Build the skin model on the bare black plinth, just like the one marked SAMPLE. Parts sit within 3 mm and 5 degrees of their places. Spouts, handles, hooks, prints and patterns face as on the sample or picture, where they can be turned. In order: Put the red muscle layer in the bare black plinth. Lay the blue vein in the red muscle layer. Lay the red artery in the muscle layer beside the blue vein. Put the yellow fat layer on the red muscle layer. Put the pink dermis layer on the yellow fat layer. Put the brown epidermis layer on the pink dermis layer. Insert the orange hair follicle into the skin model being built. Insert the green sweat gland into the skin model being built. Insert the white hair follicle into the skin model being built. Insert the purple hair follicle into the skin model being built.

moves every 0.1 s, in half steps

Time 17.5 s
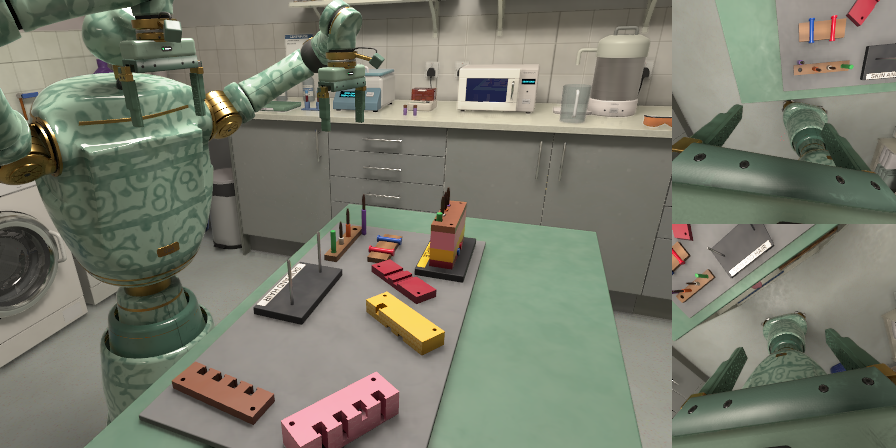C523 R428536459500600500434499425110e366499424 L503554523500600499434500425110e487518591

hold
B501499501
B503498503
R498500499 B505496505
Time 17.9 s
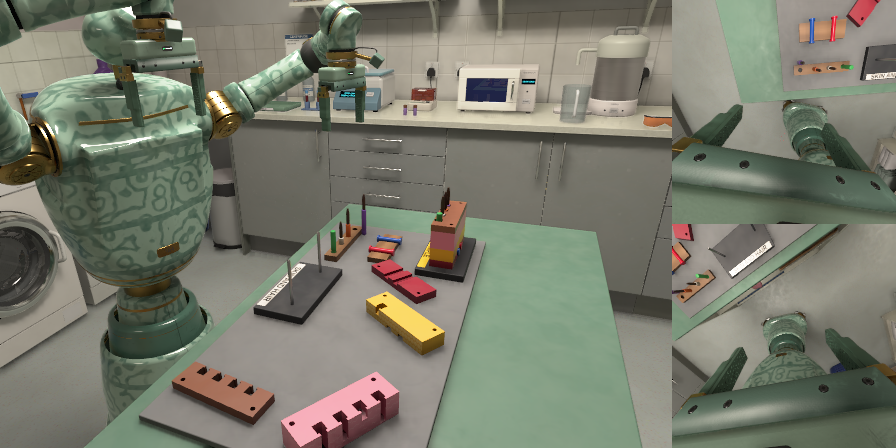C523 R428536458500600499434499425110e366499424 L503554523500600499434500424110e487518591

L500500500 B508494507
B511492510
L498498499 B514490513
B516489515
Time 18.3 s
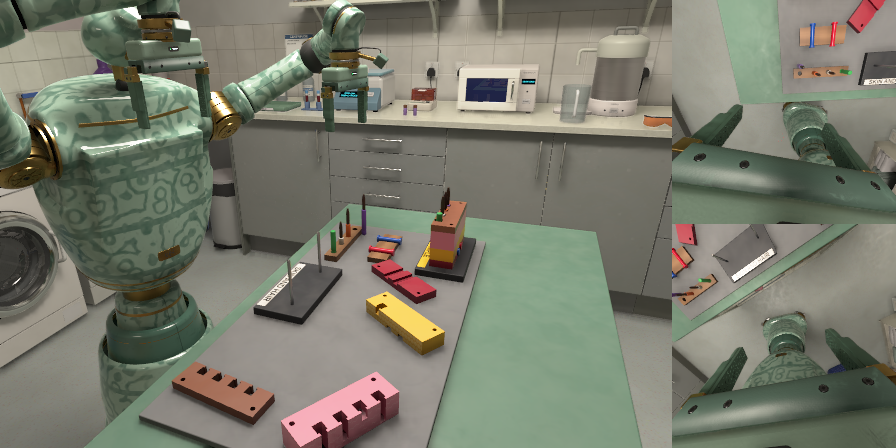C523 R432536454499600499437499422110e371500419 L505554521500600500437500422110e487518589

B519487516
B520486518
B522484520
B523484521
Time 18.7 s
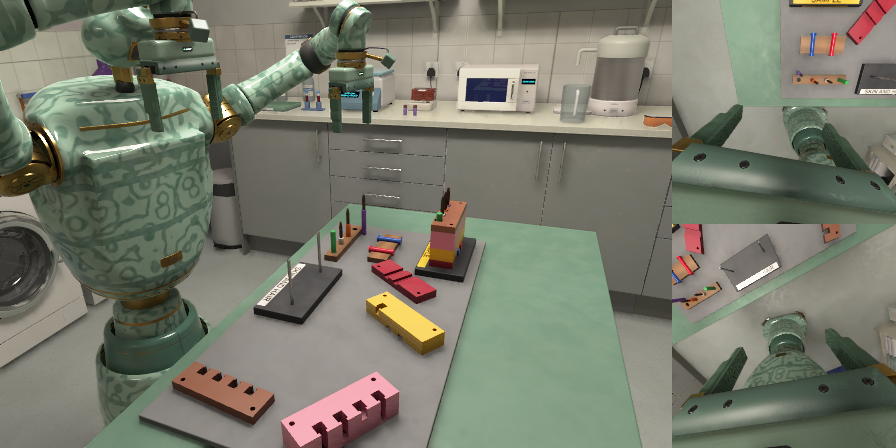C523 R439536447499600499441499419110e380500409 L508554519500600500441500419110e487518585

R499498502 B525483522
B526482523
B526482524
B525482523
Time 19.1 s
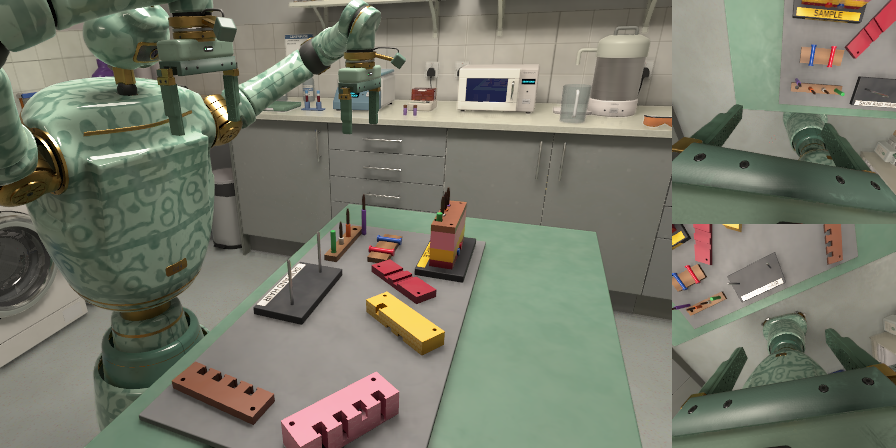C523 R449536440499600500447499415110e392499398 L513554516500600500447500415110e487518581

B526482523
B525482523
B524483522
B523484521
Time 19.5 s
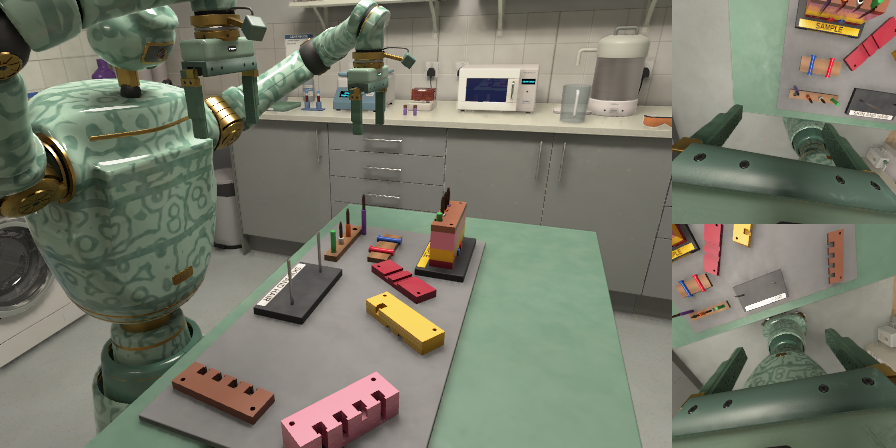C523 R459536433499600500453499412110e405499387 L517554513500600500453500412110e487518576

B522485520
B521486519
B518487516
B516488514
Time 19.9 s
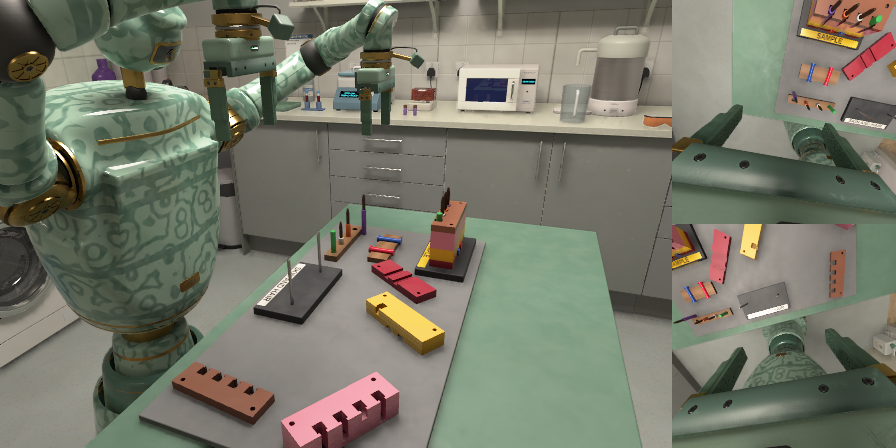C523 R467536429499600499458499409110e417499379 L521554511500600500458500409110e487518573

B513490512
B511492510
B508494508
B506496505
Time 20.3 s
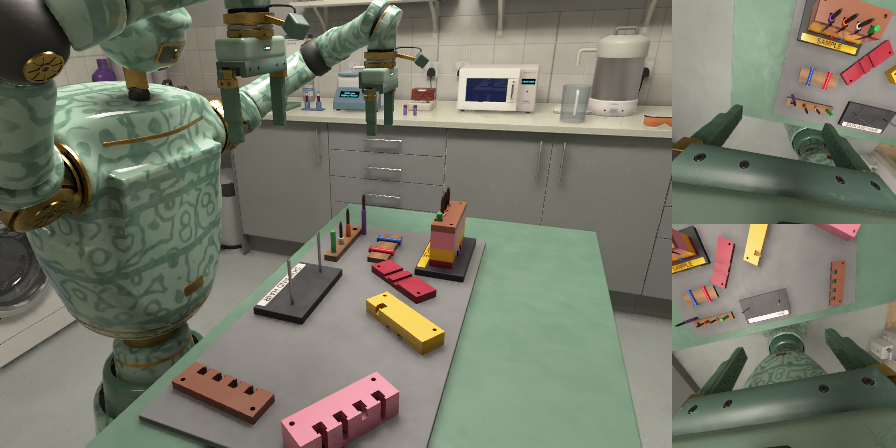C523 R471536426499600499460499408110e423499375 L523554511500600500460500408110e487518570

hold
hold
hold
hold
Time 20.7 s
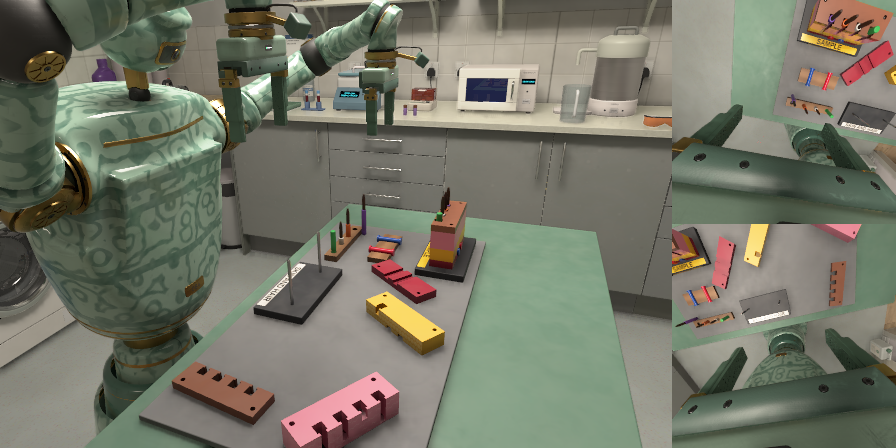C523 R471536426500600499460499408110e424499374 L523554511500600500461500408110e488518570

hold
hold
R497492501e497494501 L497490501e496490500
R495474502e494478504 L495474502e491472500
R495458502e489460508 L495458502e487454498
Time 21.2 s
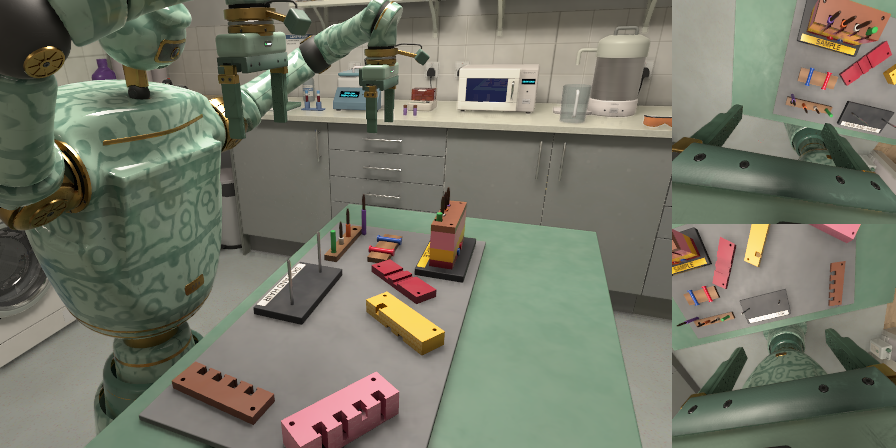C523 R471533426499600499460499408110e423497375 L523552511500600500461500408110e487515570

R495450502499500497500e488452512 L495448502499500497500e486446497
R497448501e488452512 L498448499e487446496
R500454500500500500500e492456512 L503454499500500500500e490448493
R504466497e494462508 L503466499e494456495
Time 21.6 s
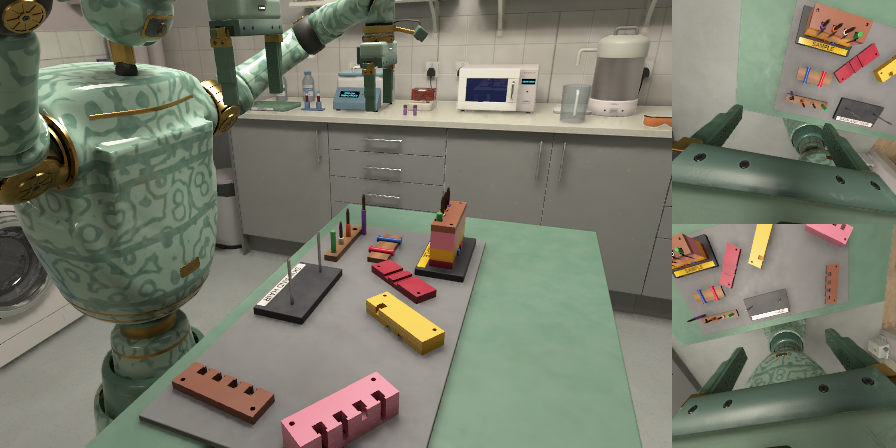C523 R471522426500600499460499408110e420487377 L523541511501600499461500408110e484504569

R504482497e498474504 L503484499e497472496
R503496499
hold
hold
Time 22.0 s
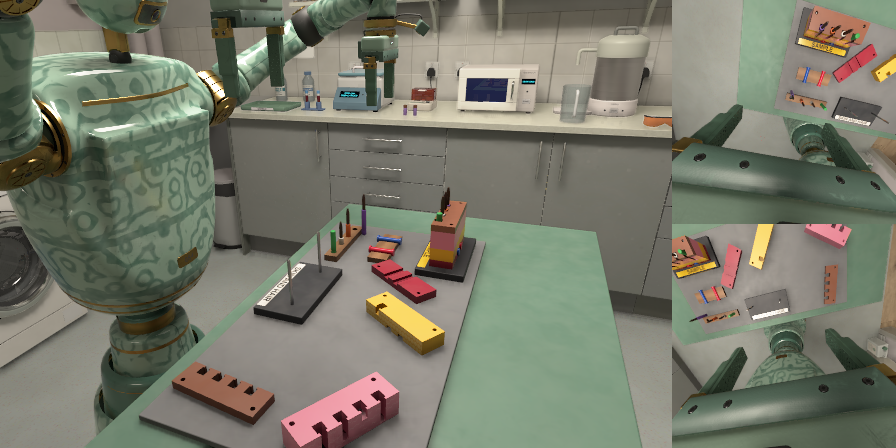C523 R472521426500600499460499408110e420484378 L523539511501600499461500408110e484500569

R497496501500500500500 L498496499500500500500
R497496501500500500460 L497498501500500500460
R501504498500502500460 L498504495500502500460
R508516493500504500460 L501512485500504500460
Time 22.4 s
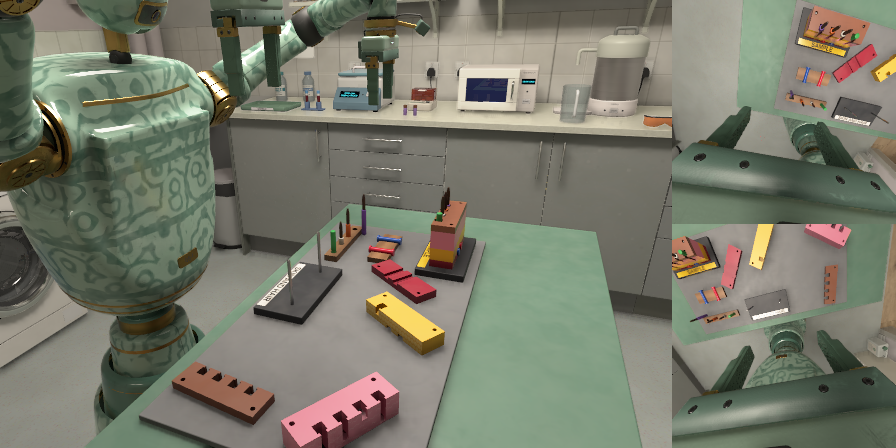C523 R472521426500600499460499408073e420484378 L523539510501600499460500408074e484500568

R520538483500508500489 L502526465500510500484
R529560472500512500500 L503540444500516500500
R537576465502516501500 L505554427500520500500
R542584460502518501500 L506562420500524500500
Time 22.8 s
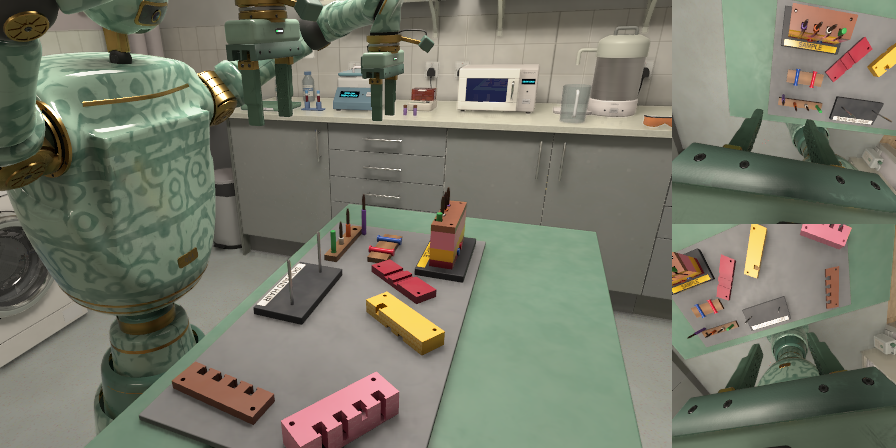C523 R478533421499600500452499412062e424491374 L524548499500600500451500413058e489503561

R544588461500520500500 L505566418500524500500
R544590461498520499500 L504566415499524502500
R544588459498520499500 L504566415497524501500
R543590459501520498500 L504566415498526499500
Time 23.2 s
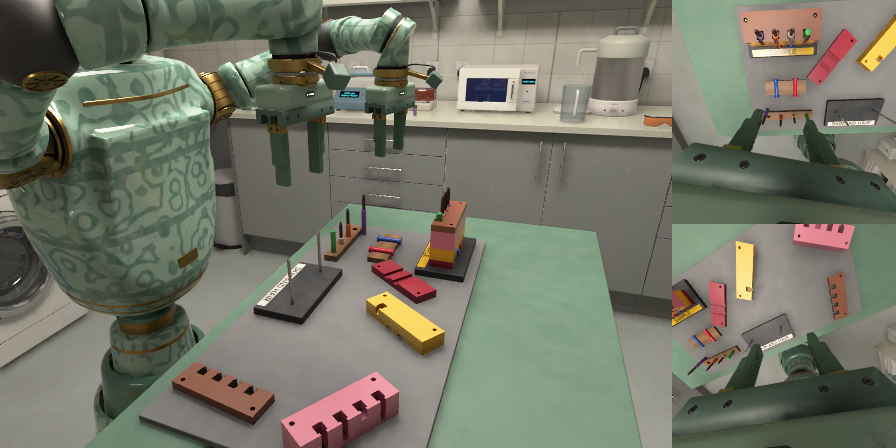C523 R488552412499600499440499420062e429502370 L525562481499600500436500423058e497509547

R543590459501520498500 L505566413498526499500
R543588459500520500500 L504564415498524499500
R544590461498520499500 L504566415498524499500
R545588462499518497500 L505566418498524499500
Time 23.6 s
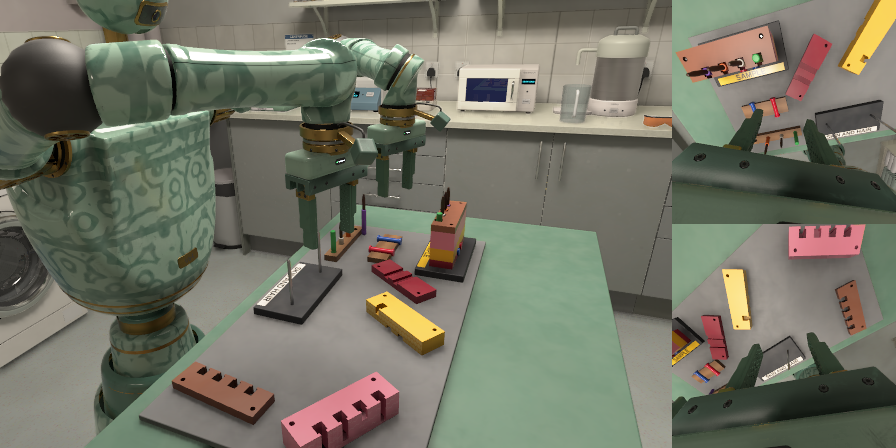C523 R498572403499600500428499430062e434514368 L527576463499600500422500437058e502518530

R544588459499518497500 L503570421498522499500
R544588459500518500500 L503578430499520497500
R543584463500518500500 L501584447499516497500
R539578466499518497500 L502584470500510500500
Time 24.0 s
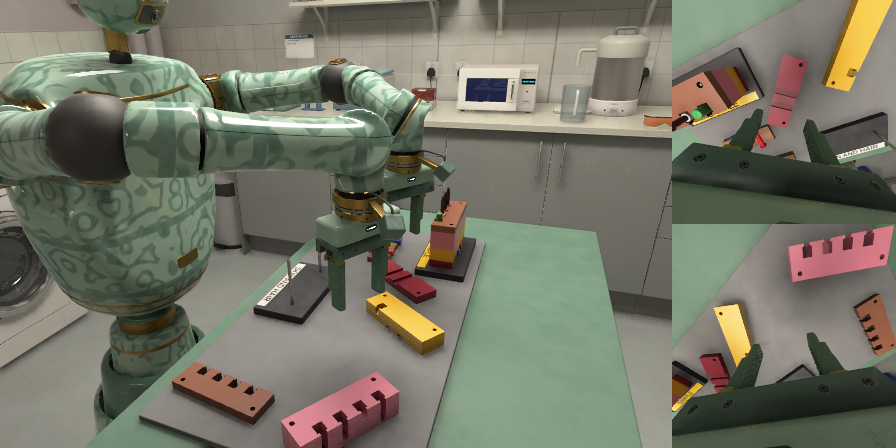C523 R507591395498600500420499441062e440526371 L528593448499600500414500449058e503530515

R531560473499514497500 L502570487
R522538482499508497500 L499546497
R512518490499504497500 L497524501
R504506497498502499500 L499508502
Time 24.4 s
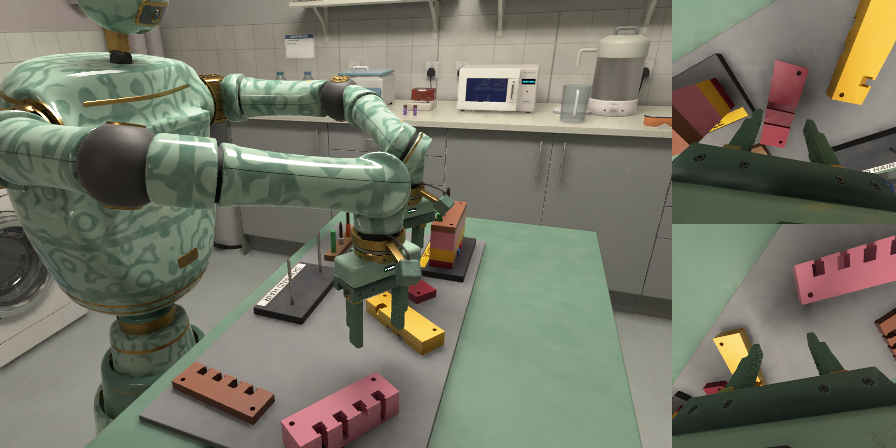C523 R513601390500600500415500447062e443533373 L528604446499600500413499451058e502537512

hold
hold
hold
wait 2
R497496501 L497496501
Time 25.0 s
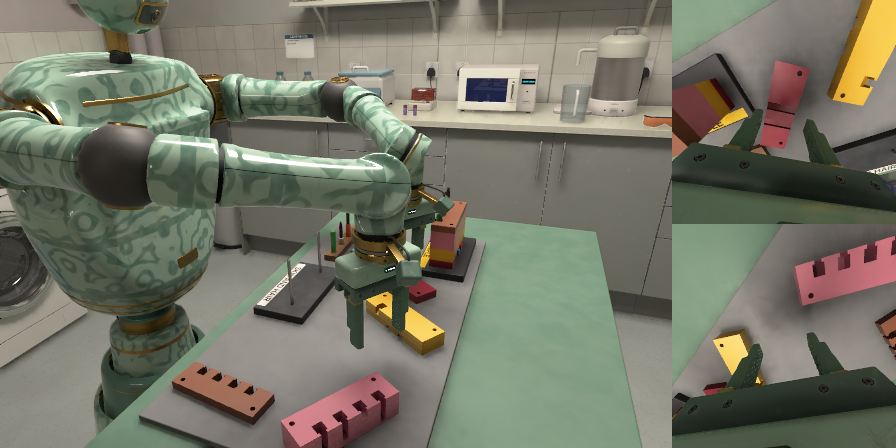C523 R513601390500600500415499447062e443533374 L528604446499600500413500451058e502537512

hold
hold
hold
L504510500498502499500
L507522499
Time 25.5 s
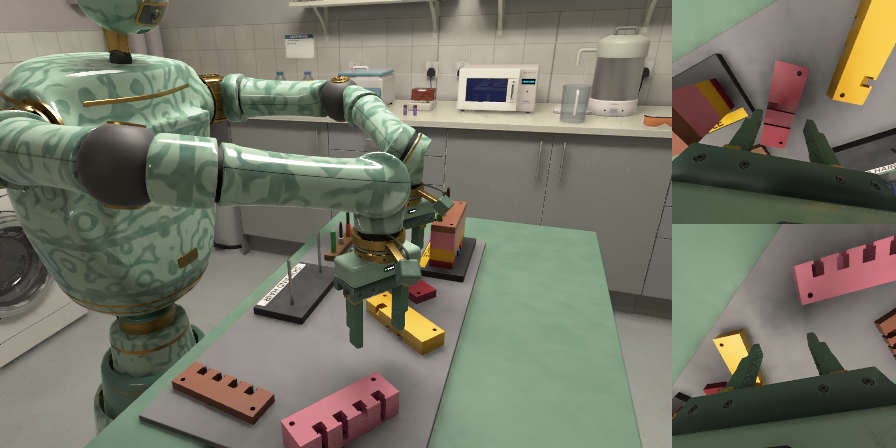C523 R513601390500600500415499447062e443533373 L528605446500600500413500451058e502538512

L505534498
L505536498
L501530498
L500516500499500497500
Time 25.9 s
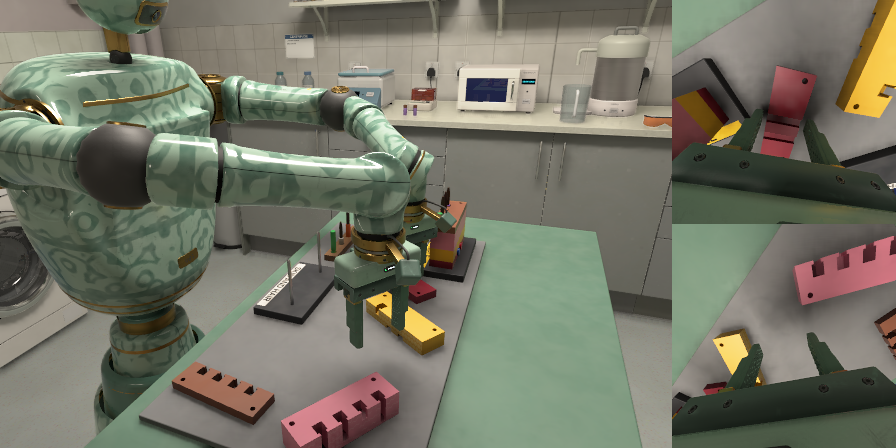C523 R513601390499600500415499447062e443533373 L529612445500600500413499451058e502542510

L499506502
hold
hold
L500498500500500500482
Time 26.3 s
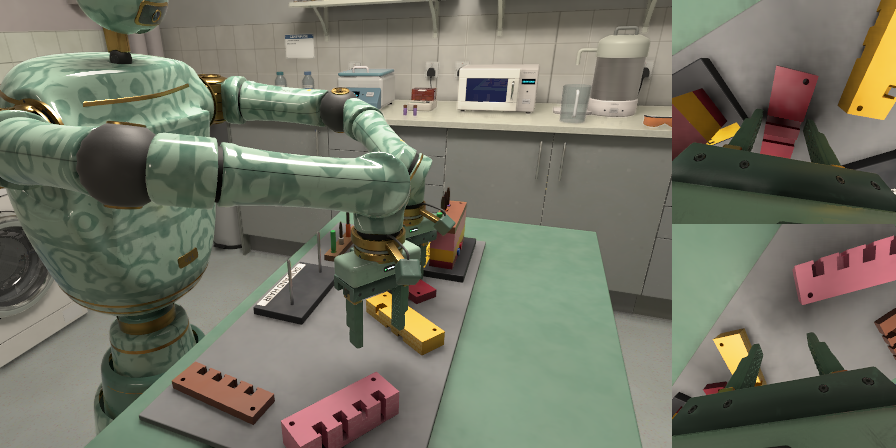C523 R513601390500600500415499447062e443533374 L529613446501600499413500452058e502543511

hold
hold
hold
L497498501500500500493
L497498501500500500504
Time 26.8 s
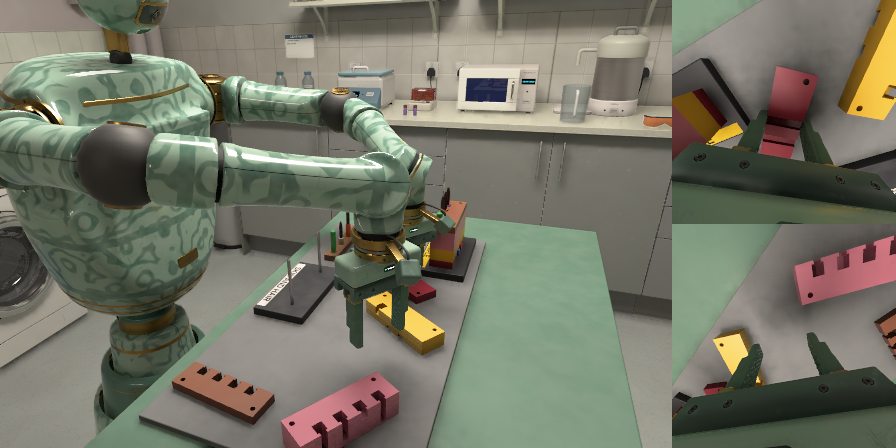C523 R513601390499600500415499447062e443533374 L529613446501600499413500452045e502543511

hold
hold
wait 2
L498484499500498500500
L494466499500492500500
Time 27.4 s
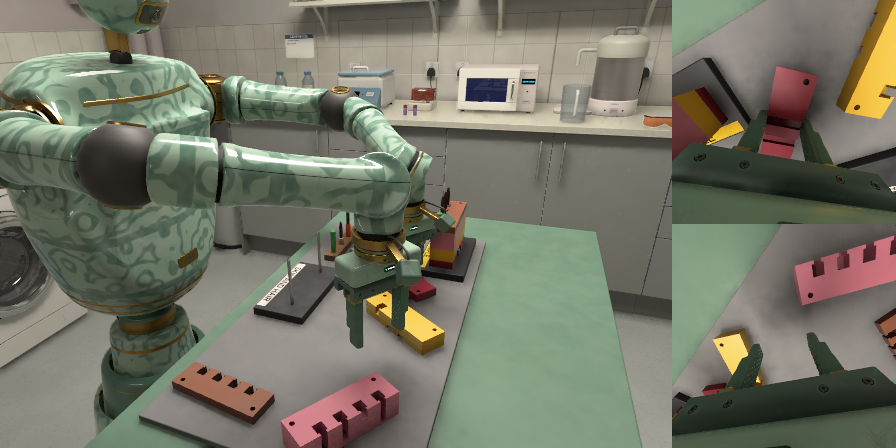C523 R513601390499600500415499447062e443533374 L529611445501600499413500450045e502542511

L480438495500464500500e502448505
L464418491500436500500e500426504
L452410490500416500500
L445412489502406501500
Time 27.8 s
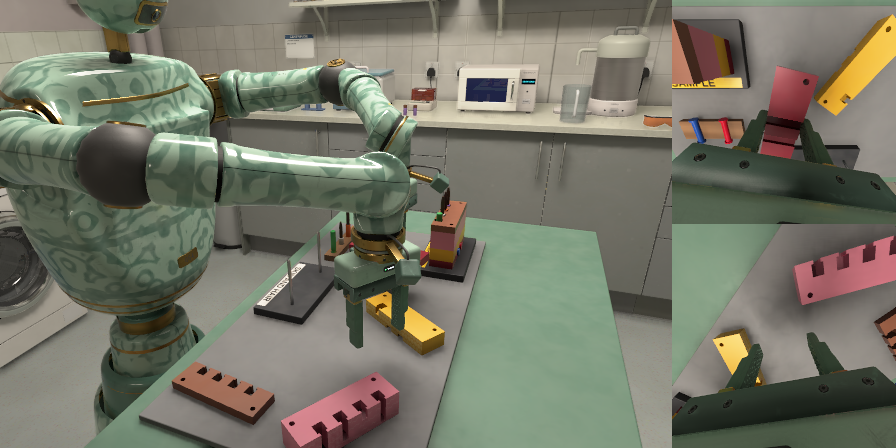C523 R513601390499600500415499447062e443533374 L521595444501600499448500415045e502528512

L442418487501402503500
L442428487499402502500
L442446487500400500500
L442468487502402501500e470434479
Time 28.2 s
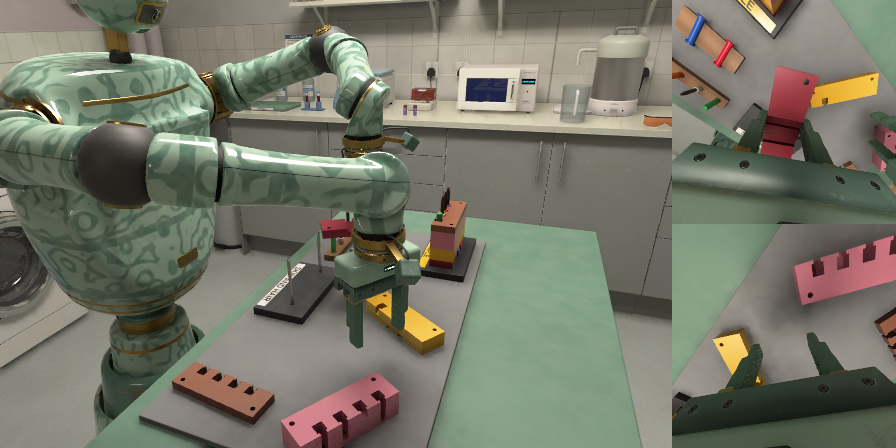C523 R513601390499600500415499447062e443533374 L509582441501600500519500402045e498512511

L442488487500400500500e468440475
L444502486500402500500e468450475
L445508489499406502500e467456473
L450506489499416502500e468462473
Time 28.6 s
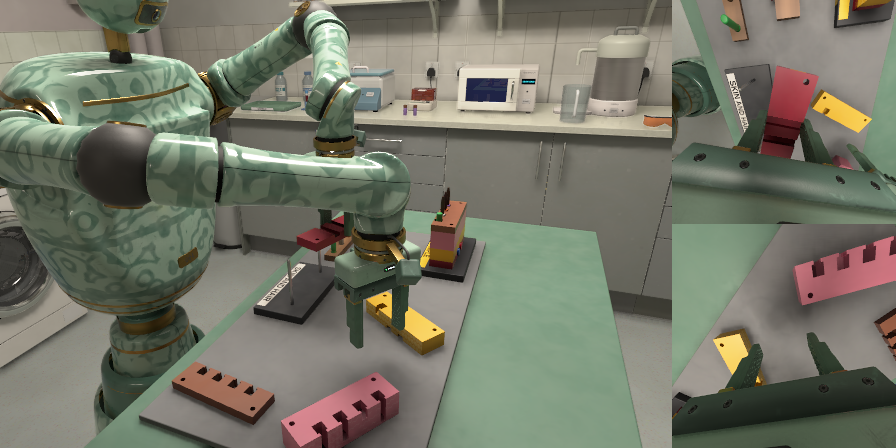C523 R513601390499600500415499447062e443533374 L497582439500600500579500438045e491500505

L461506492500436500500e472470480
L478502496500462500500e470470479
L489502499500482500500e477478484
Le491490496
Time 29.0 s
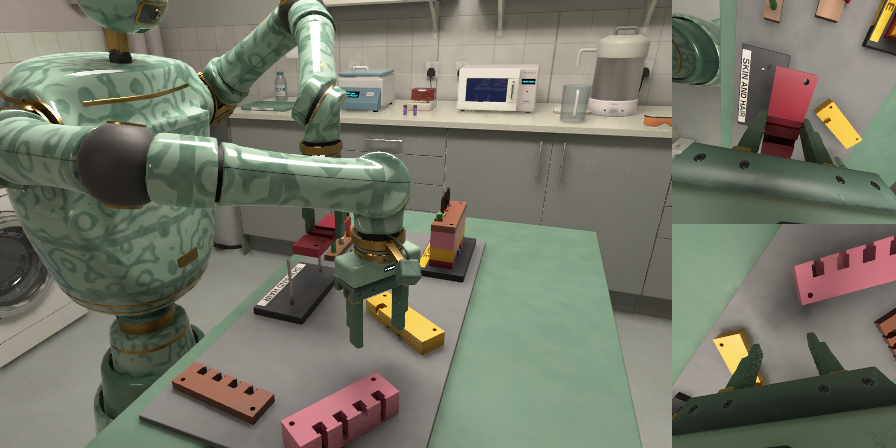C523 R513601390499600500415499447062e443533374 L493584438500600500592500461045e485494500

hold
hold
L487498505
L471498510
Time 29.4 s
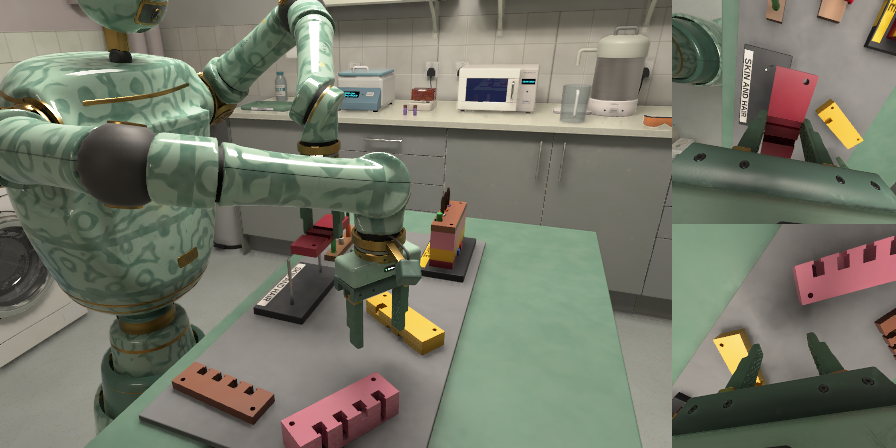C523 R513601390499600500415499447062e443533374 L491583438500600500592500460045e485494500

L454500517
L444504524
L455510520
L474516512
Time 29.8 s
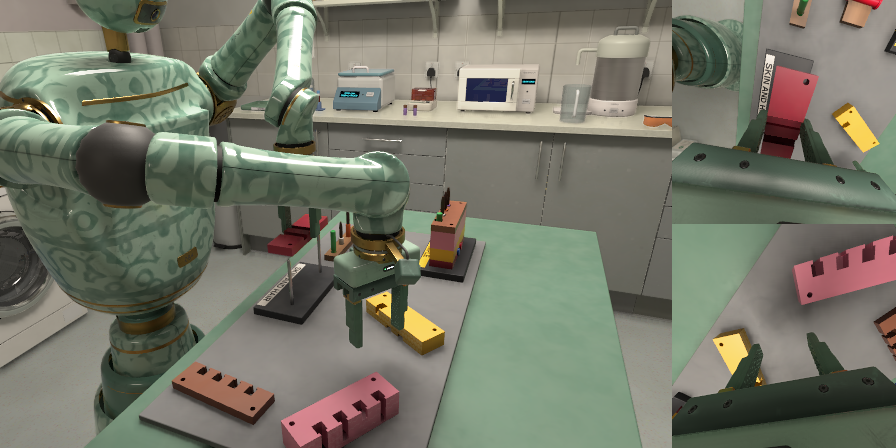C523 R512601390500600500415499447062e443533374 L482585442500600500592500460045e479487500

L489520504
L496518503
L497520501
L497526501
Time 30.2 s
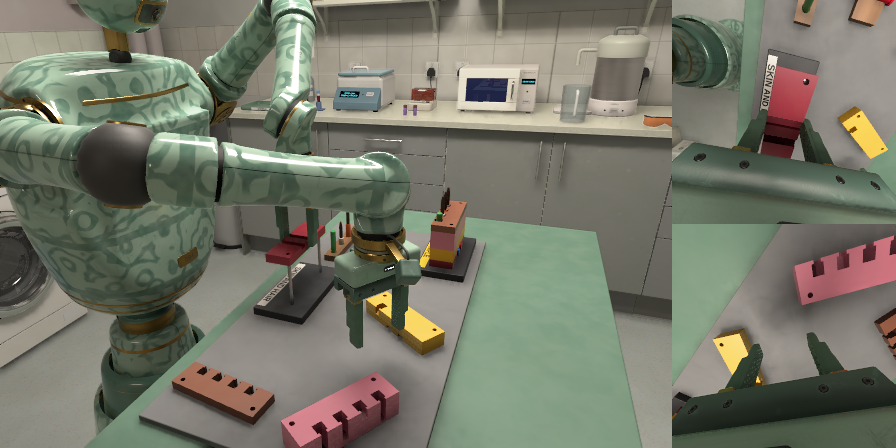C523 R513601390500600500415499447062e443533374 L481590443500600500592500460045e479488497

L500538500
L500550500
L500556500
L500554500
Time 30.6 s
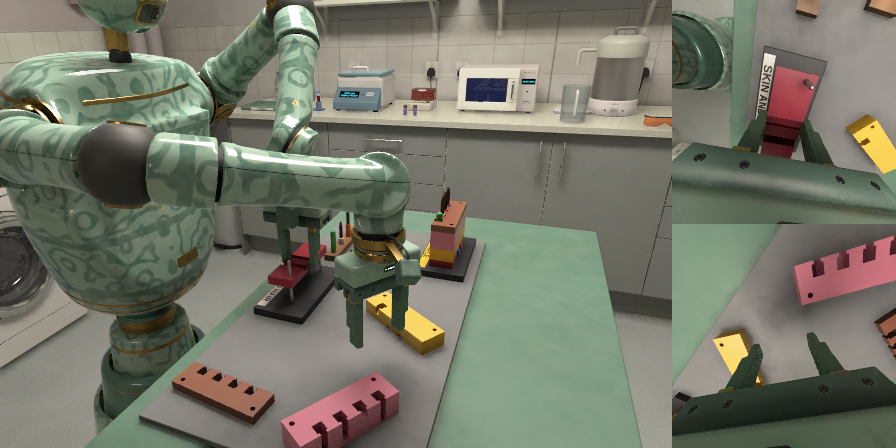C523 R513601390500600500415499447062e443533374 L481601443500600500592501460045e480494493

L497548501
L497544501
L500530500
L500516500
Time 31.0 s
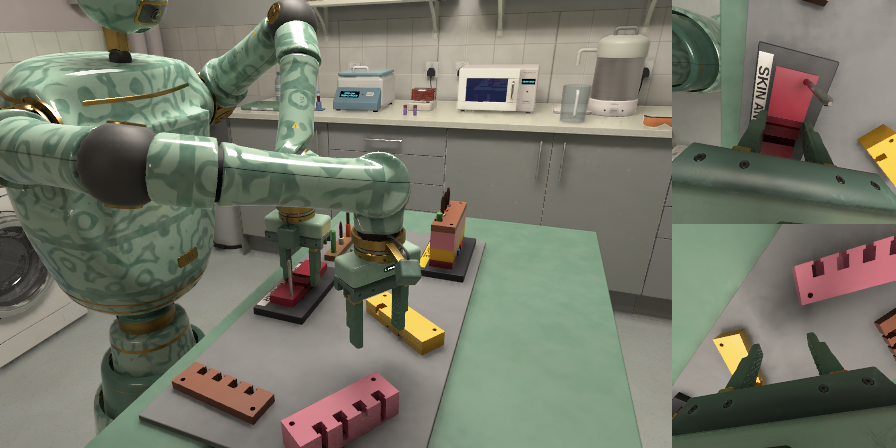C523 R513601390499600500415499447062e443533374 L481609443500600500592500460045e481499488

hold
hold
hold
L498500499500500500515
hold
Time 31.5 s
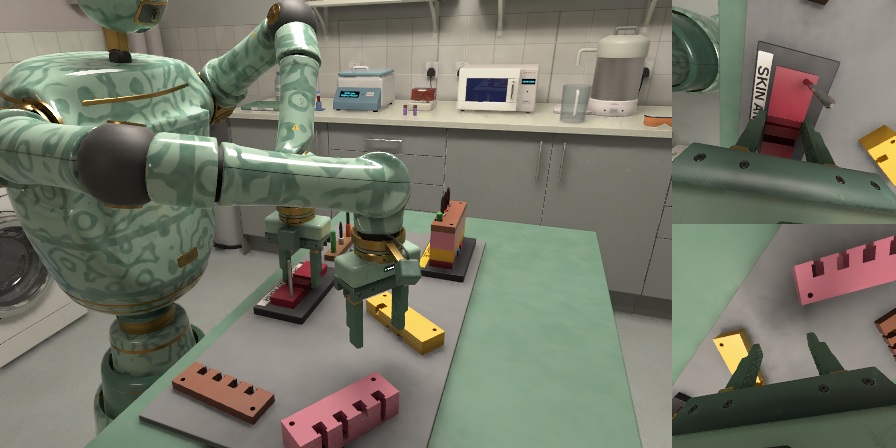C523 R513601390500600500415499447062e443533374 L481610443500600500592500460060e481499488

hold
L499498502
L499492502
L499480502
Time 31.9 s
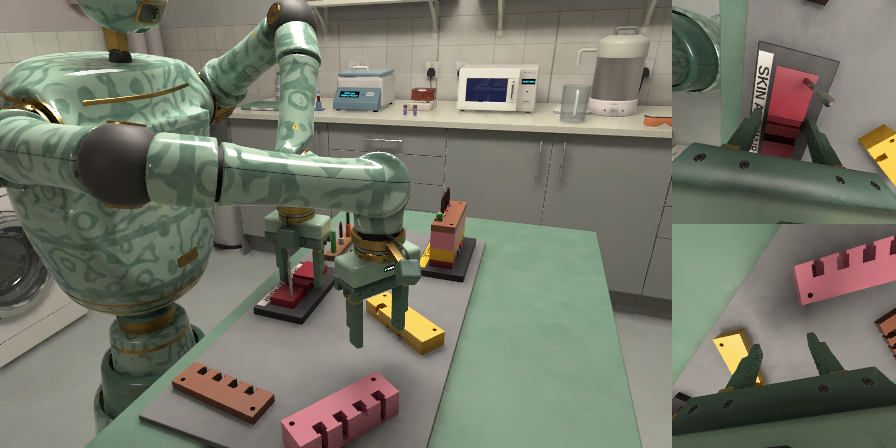C523 R513601390499600500415499447062e443533374 L481609443500600500592500460060e480499488

L501456503500504500500
L504428506500510500500e492458534
L513412515500526500500
L525406526500548500500
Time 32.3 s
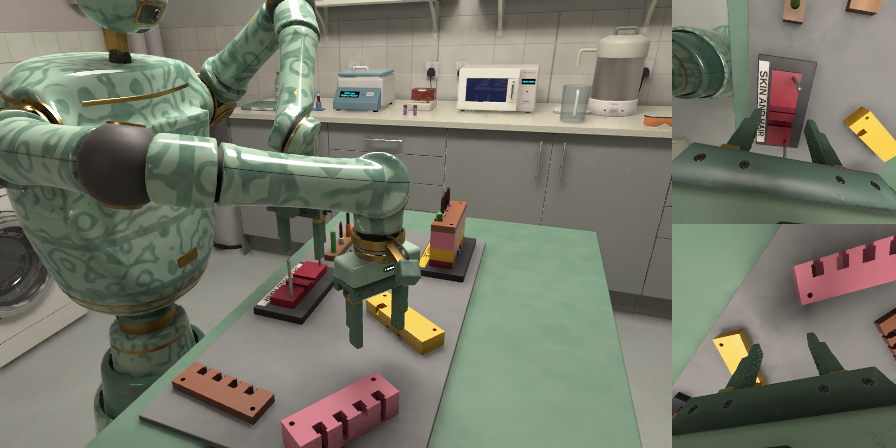C523 R513601390500600500415499447062e443533374 L483593445500600500585500448060e480491496

L535410537500568500511
L542418545500584500500e546506603
L546434547500590500500e560538605
L550454551503592499500e556552594
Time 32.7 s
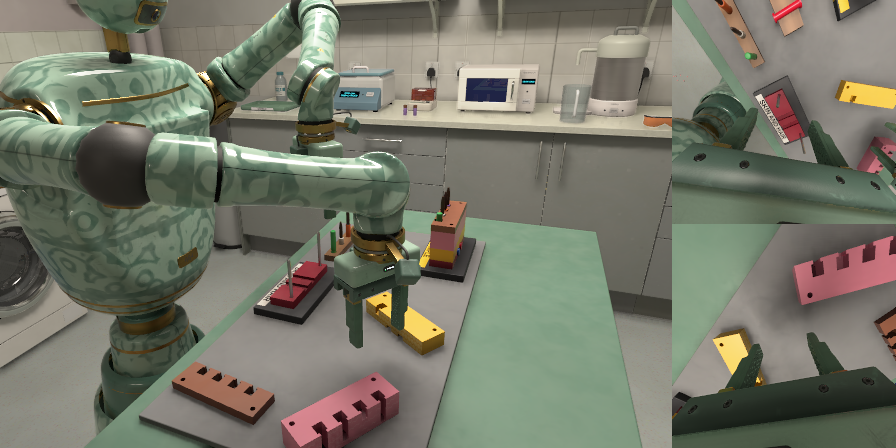C523 R513601390500600500415499447062e443533374 L492577454500600499538499408071e489492517

L550480551503592499500
L547506550502592501500
L547526550502594501500
L549538551500592500500
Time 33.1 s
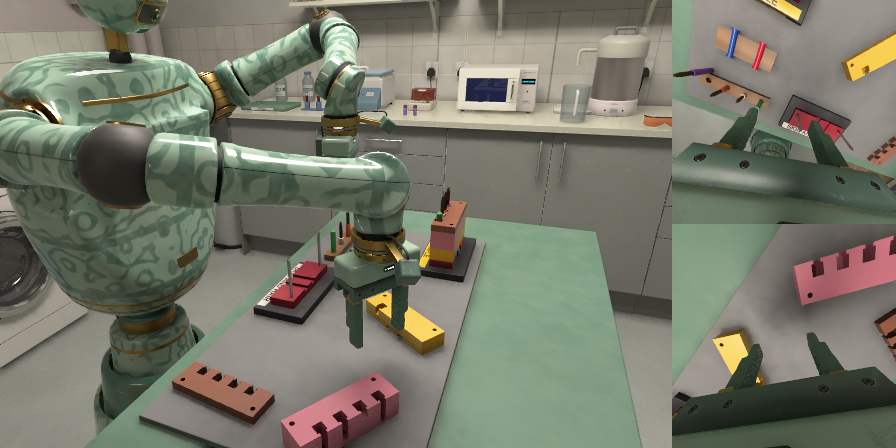C523 R513601390500600500415499447062e443533374 L502579464500600499470499404071e497504532

L549544551500594500500
L547546550501594498500
L545546549501592498500
L545546549500592500500
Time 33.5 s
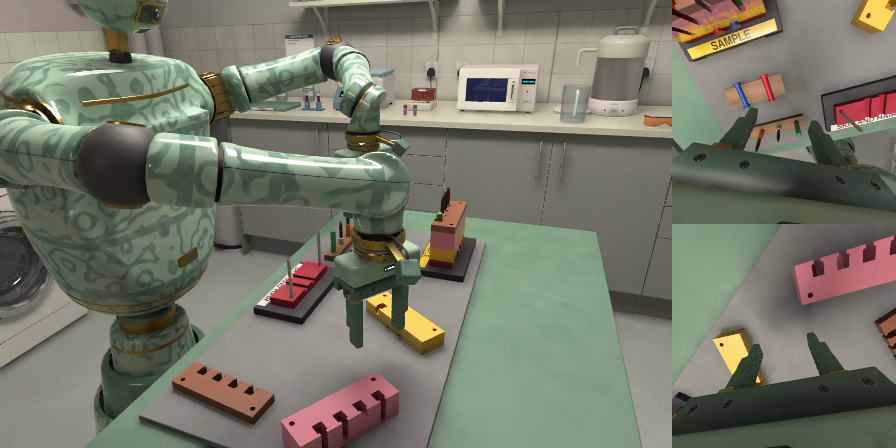C523 R513601390500600500415499447062e443533374 L513589475500600499416499446071e501519543

L545546549500592500500
L546544547500592500500
L544542546501590498500
L541540544501584498500
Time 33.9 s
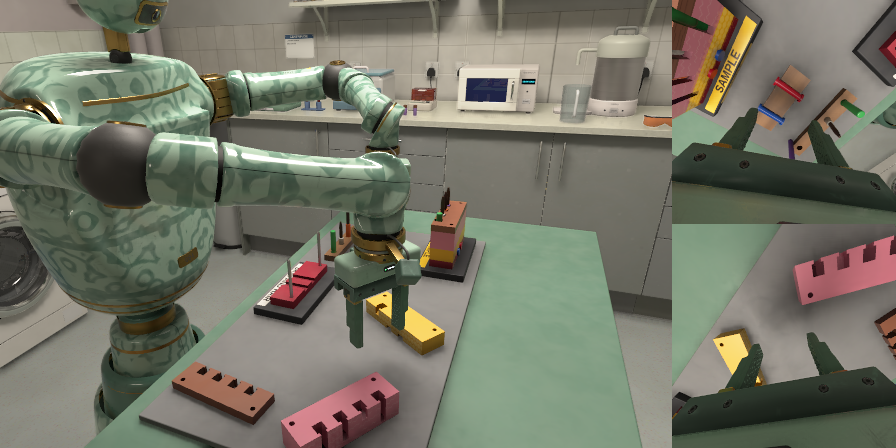C523 R513601390500600500415499447062e443533374 L522597484500600500400500503071e501531552

L532532536500568500500
L522522524500546500500
L512512512500526500500
hold
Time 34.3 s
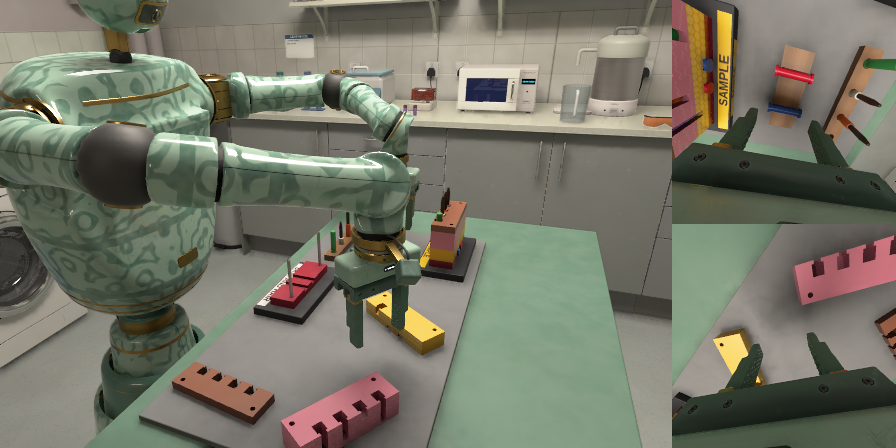C523 R513601390500600500415499447062e443533374 L527603489499600500408500540071e500537555

hold
hold
L497510501499500497500
L496524503
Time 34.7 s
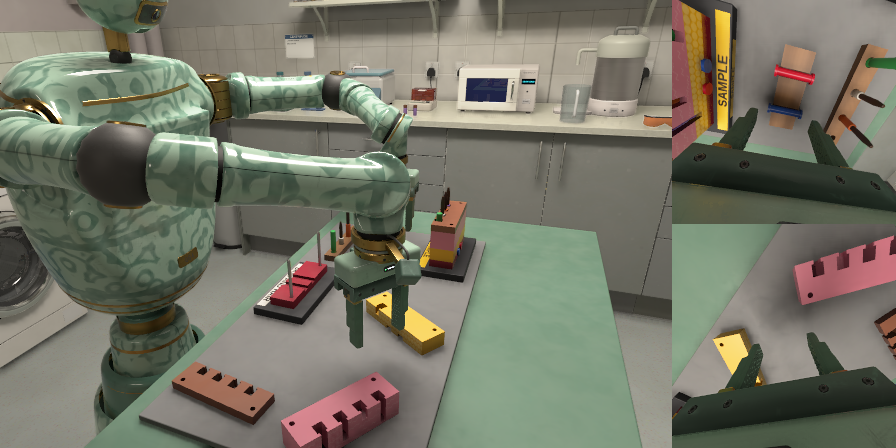C523 R513601390500600500415499447062e443533374 L527604489501600500408501540071e500538555

L496536503
L497540501
L498532499
L498518499
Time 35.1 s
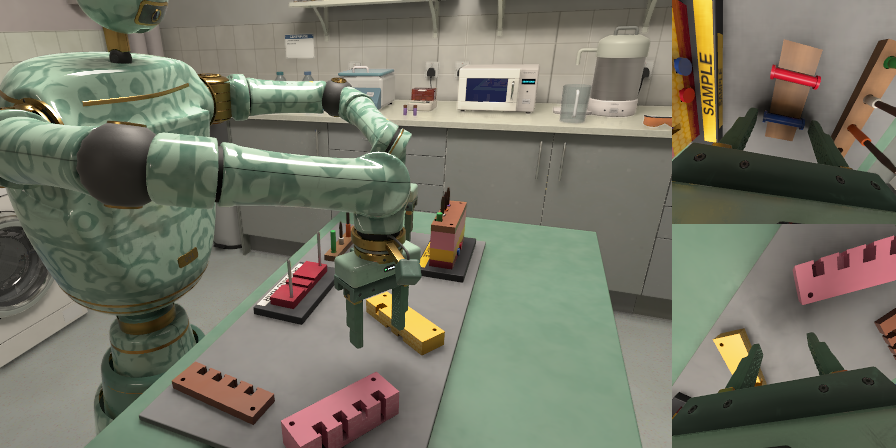C523 R513601390499600500415499447062e443533374 L527611489500600499408501540071e500542555

L498506499
hold
hold
L499498502500500500477
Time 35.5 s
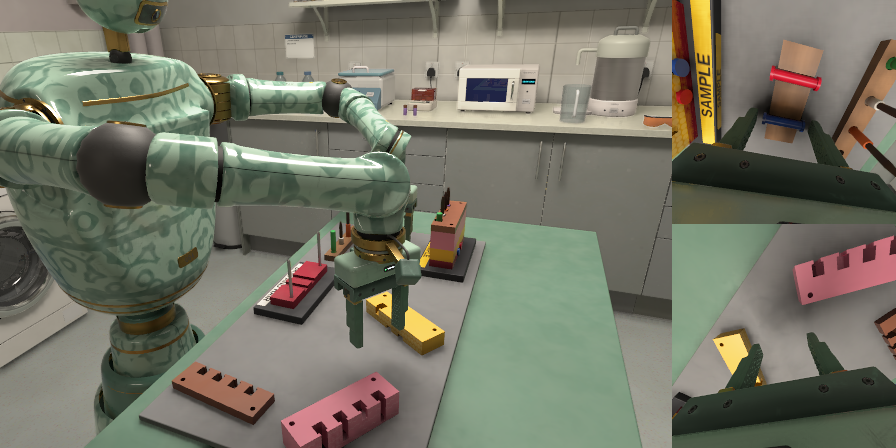C523 R513601390500600500415499447062e443533374 L527612489501600499408501540068e500542555

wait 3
L500500500500500500494
hold
hold
L498484499
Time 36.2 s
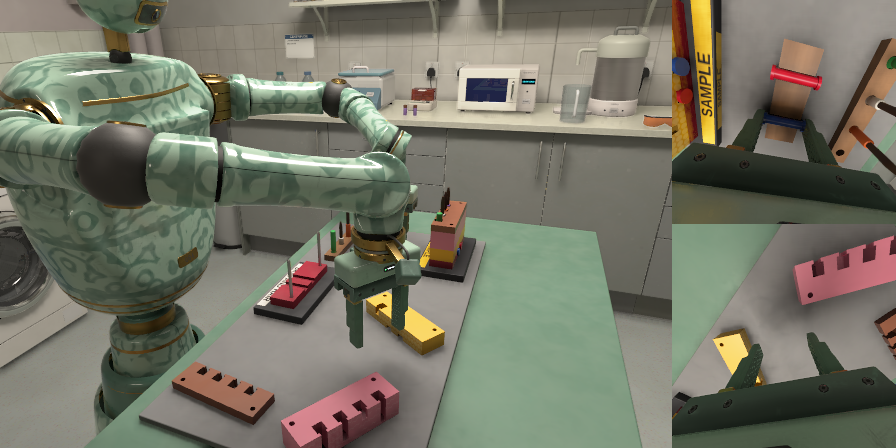C523 R513601390500600500415499447062e443533374 L527612489501600499408501540053e500542555

L495468497
L484450483e504466493
L468438464
L453432446
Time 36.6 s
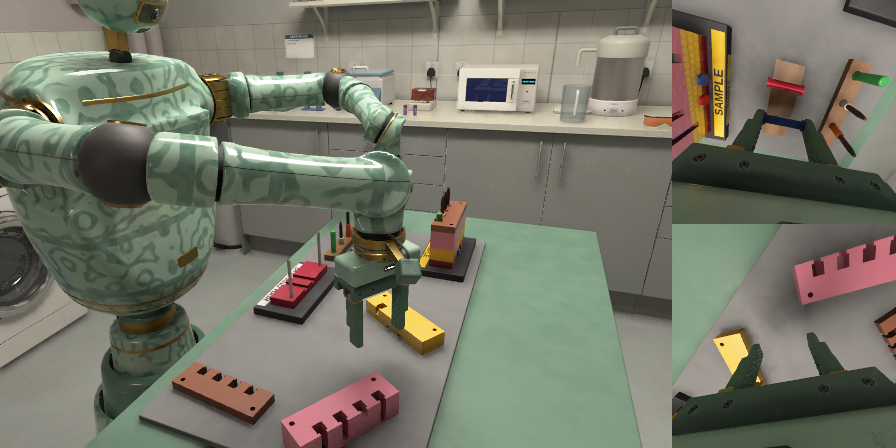C523 R513601390499600500415499447062e443533374 L522601484501600499408501540053e501536553

L442434436
L438436432
L436436431
L434436430
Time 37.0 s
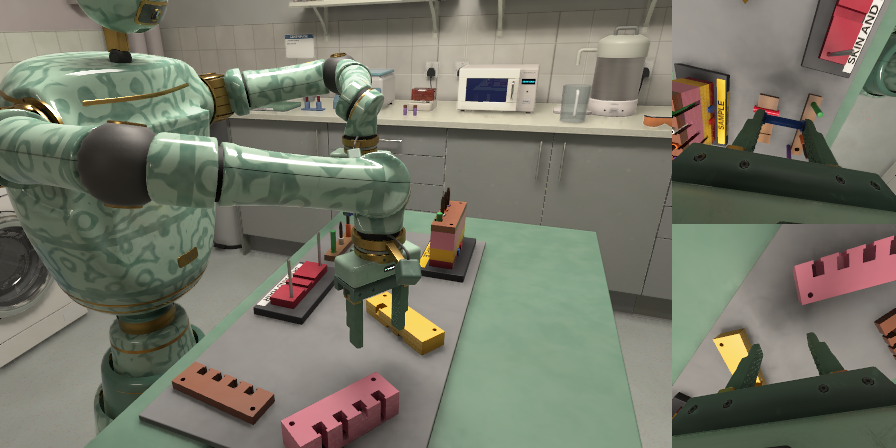C523 R513601390499600500415499447062e443533374 L509587470501600500408501540053e503527542

L434436430
L432442429
L432456429
L436492431
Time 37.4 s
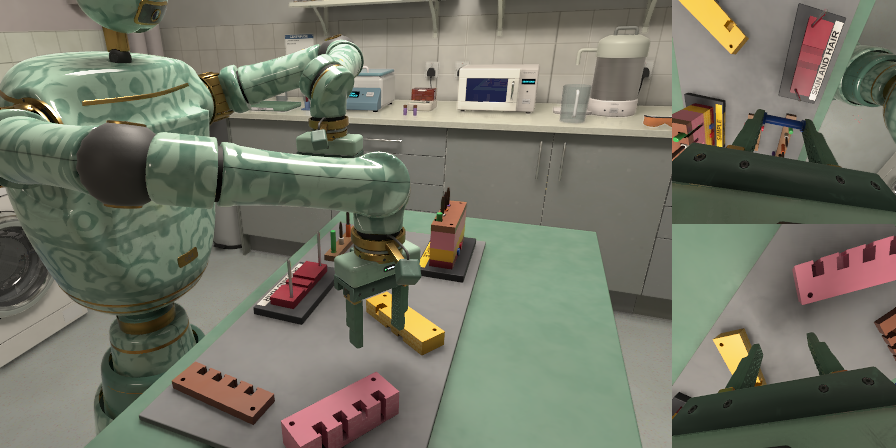C523 R513601390499600500415499447062e443533374 L494577454501600500408501540053e502516527

L439532434
L445566440
L454584448
L459586457
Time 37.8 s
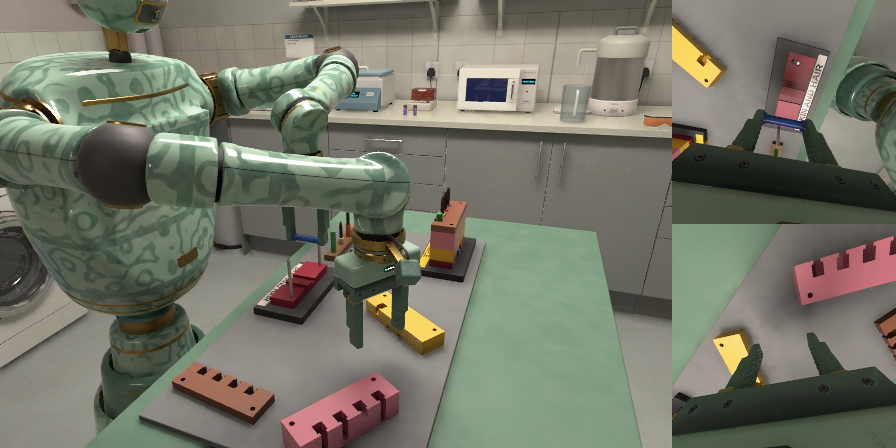C523 R513601390499600500415499447062e443533374 L483591442500600501408500540053e501522512

L461582461
L472560471
L484538483
L492516494
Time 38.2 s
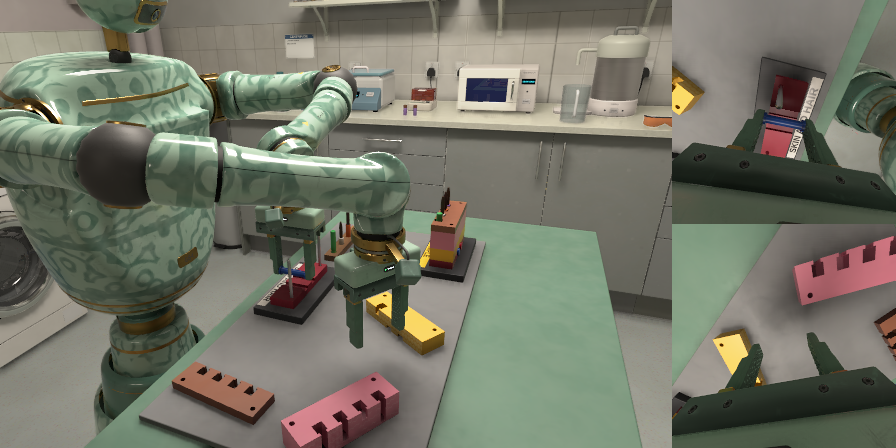C523 R513601390500600500415499447062e443533374 L478603436500600500408500540053e499531503

hold
hold
L500500500
L500502500
L500508500
